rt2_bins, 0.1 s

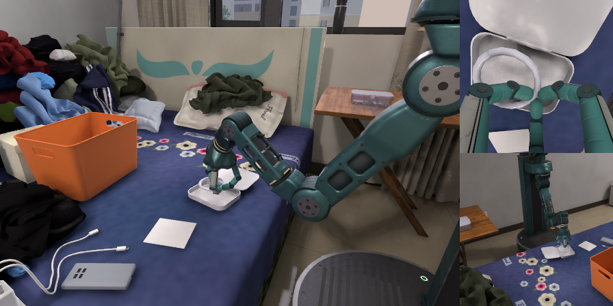R 534 -86 456, 0 -1 -100, -90 44 0, 8, tips 0 -14 136, 10 6 136, -10 6 136. Camera 220 572 903, 36 -84 -40, -92 -40 1

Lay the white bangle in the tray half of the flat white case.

0 128 128 123 128 128 128 255 128 128 128 128 128 128 128 128 128
